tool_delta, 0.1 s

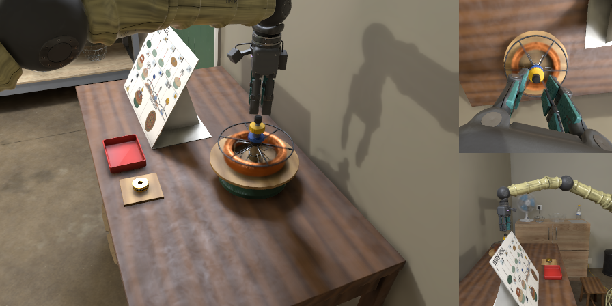R 92 463 824, 0 100 0, 1 0 100, 36. Camera 697, 2 60 80, 100 -4 0

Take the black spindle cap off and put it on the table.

R500501503500499500500
